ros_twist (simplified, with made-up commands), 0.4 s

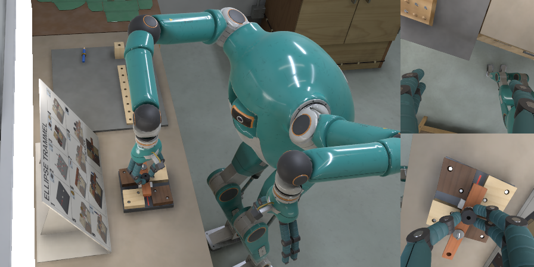R 503 75 72, -1 0 -100, 99 16 -1, 16, tips 0 -17 145, 12 17 146, -12 16 146. L 353 463 239, 0 0 -100, 0 -100 0, 126, tips 0 75 145, 12 -74 147, -12 -74 147. Base. Camera 929 986 1339, -37 -57 -73, -89 46 9

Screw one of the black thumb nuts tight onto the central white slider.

right_twist: {linear: {x: 0.000, y: 0.007, z: -0.001}, angular: {x: -0.03, y: -0.01, z: -2.20}}
right_gripper: {position: 0.001}
right_thumb: {thumb_x: 0.000, thumb_y: 0.000, thumb_z: 0.000}
right_index: {index_x: 0.000, index_y: 0.000, index_z: 0.000}
right_middle: {middle_x: 0.000, middle_y: 0.000, middle_z: 0.000}
left_twist: {linear: {x: 0.000, y: 0.000, z: 0.000}, angular: {x: 0.00, y: 0.00, z: 0.00}}
left_gripper: {position: 0.126}
left_thumb: {thumb_x: 0.000, thumb_y: 0.000, thumb_z: 0.000}
left_index: {index_x: 0.000, index_y: 0.000, index_z: 0.000}
left_middle: {middle_x: 0.000, middle_y: 0.000, middle_z: 0.000}
cmd_vel: {linear: {x: 0.000, y: 0.000}, angular: {z: 0.000}}
